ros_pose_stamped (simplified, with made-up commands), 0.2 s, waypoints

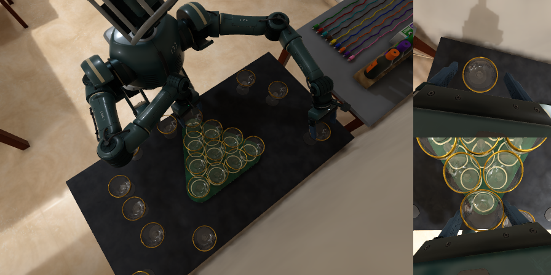R 313 -8 152, 25 4 -97, 16 -99 0, 87. L 680 406 137, 57 0 -82, -1 -100 0, 104. Base. Camera 665 -207 1044, -26 21 -94, 61 79 1
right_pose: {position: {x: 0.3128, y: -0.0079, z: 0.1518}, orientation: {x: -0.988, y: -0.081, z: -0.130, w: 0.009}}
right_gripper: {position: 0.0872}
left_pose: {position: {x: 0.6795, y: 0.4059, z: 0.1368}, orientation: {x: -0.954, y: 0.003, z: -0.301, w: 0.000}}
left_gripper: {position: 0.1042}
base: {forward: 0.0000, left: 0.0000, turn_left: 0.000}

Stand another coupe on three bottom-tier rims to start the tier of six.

right_pose: {position: {x: 0.3120, y: -0.0076, z: 0.1198}, orientation: {x: -0.988, y: -0.081, z: -0.130, w: 0.009}}
right_gripper: {position: 0.0821}
left_pose: {position: {x: 0.6823, y: 0.4050, z: 0.1047}, orientation: {x: -0.953, y: 0.009, z: -0.302, w: 0.000}}
base: {forward: -0.0006, left: 0.0001, turn_left: 0.000}
